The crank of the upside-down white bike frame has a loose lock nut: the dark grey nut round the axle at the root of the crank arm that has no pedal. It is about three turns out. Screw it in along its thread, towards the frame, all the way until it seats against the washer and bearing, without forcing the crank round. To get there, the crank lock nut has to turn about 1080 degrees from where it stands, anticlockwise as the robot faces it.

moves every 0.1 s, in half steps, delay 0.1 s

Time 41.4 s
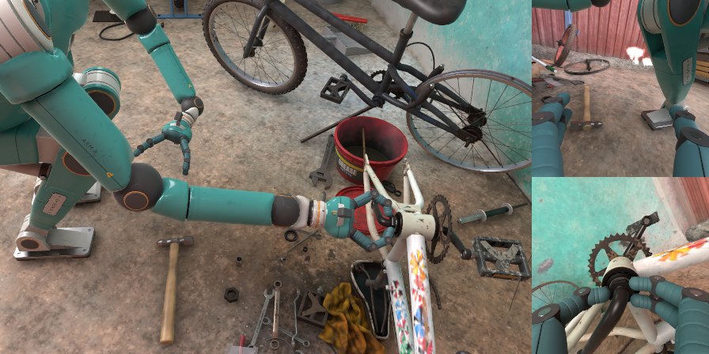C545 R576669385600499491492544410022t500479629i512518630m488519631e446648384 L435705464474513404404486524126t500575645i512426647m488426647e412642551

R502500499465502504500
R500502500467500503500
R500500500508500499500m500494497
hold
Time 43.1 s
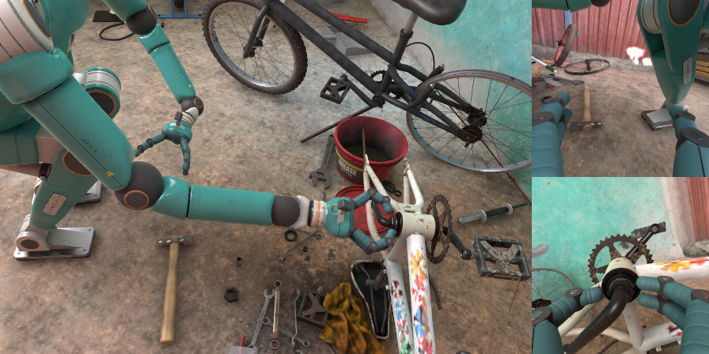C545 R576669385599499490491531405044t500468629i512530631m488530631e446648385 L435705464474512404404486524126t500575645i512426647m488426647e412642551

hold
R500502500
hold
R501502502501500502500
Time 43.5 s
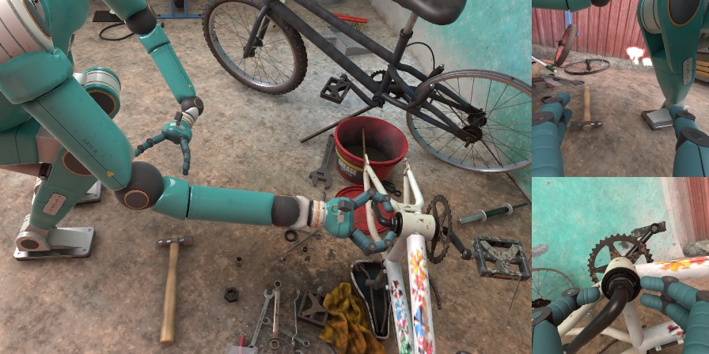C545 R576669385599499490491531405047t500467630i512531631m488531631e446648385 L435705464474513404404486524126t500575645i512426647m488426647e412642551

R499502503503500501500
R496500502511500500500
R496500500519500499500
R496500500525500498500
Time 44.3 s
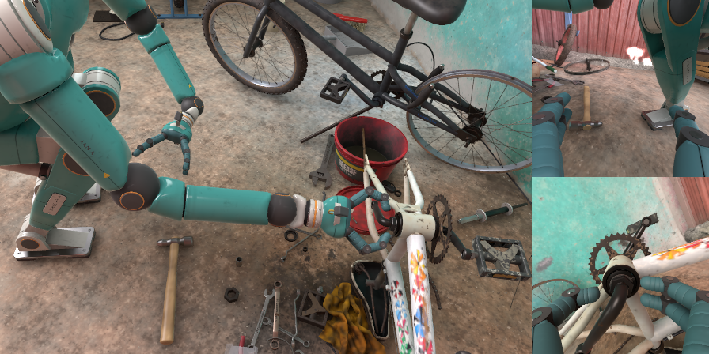C545 R573669386600501490491548413049t500467631i512533632m488533632e442650386 L435705464474512404404486524126t500575645i512426647m488426647e412642551

R454500504t500482515i500519514m500519514
R441500505t500476511i500524508m500524508
R435500505t500471506i500521503m500521503
R431500505t500476501i500522500m500522500
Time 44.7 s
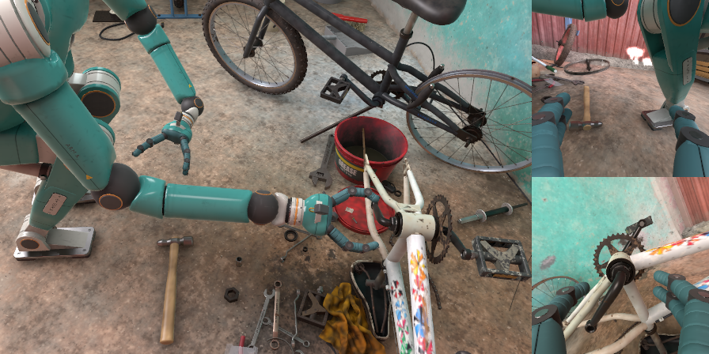C545 R561669387600501490491548413101t500441646i512560647m488560647e429655390 L435705464474512404404486524126t500575645i512426647m488426647e412642551

R432498504
R439498504t500493499
R448498505i500502500m500502500
R461500505
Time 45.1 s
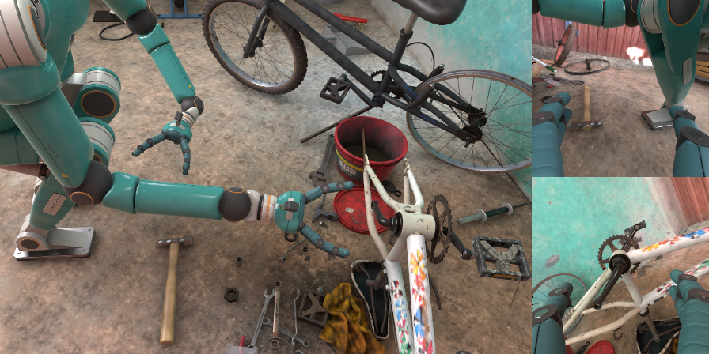C545 R547669388600501490491548413126t500425646i512574646m488574646e415657395 L435705464474512404404486524126t500575645i512426647m488426647e412642551

R476500504
R489500500
hold
R500500500
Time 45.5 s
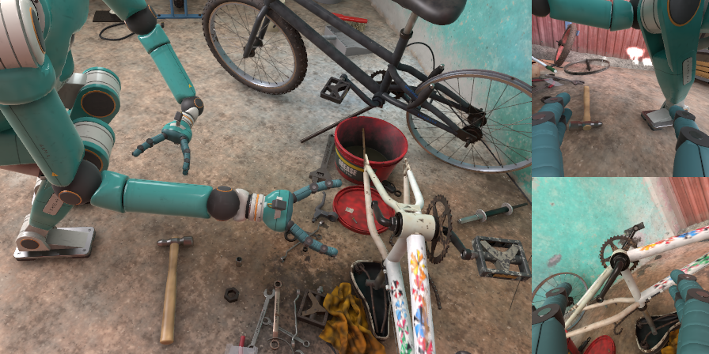C545 R544669388600501490491548413126t500425645i512574646m488574646e411658395 L435705464474512404404486524126t500575645i512426647m488426647e412642551

hold
hold
hold
hold
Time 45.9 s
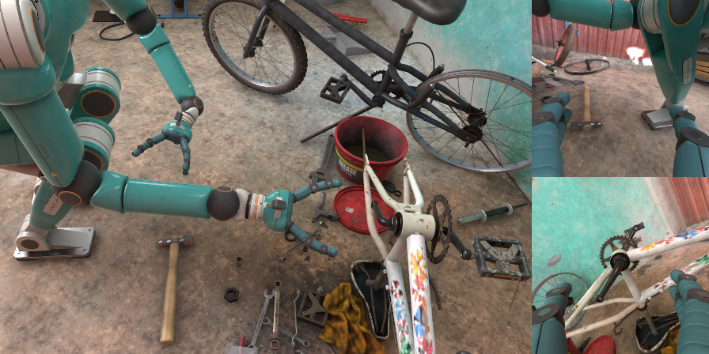C545 R544669388600501490491548413126t500425645i512574646m488574646e411658395 L435705464474512404404486524126t500575645i512426647m488426647e412642551

hold
hold
hold
hold
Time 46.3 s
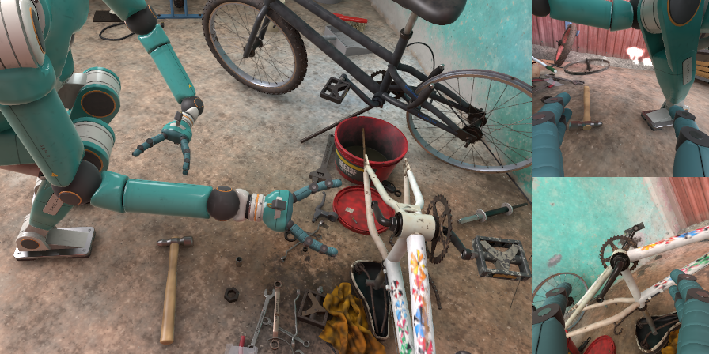C545 R544669388600501490491548413126t500425645i512574646m488574646e411658395 L435705464474512404404486524126t500575645i512426647m488426647e412642551

done
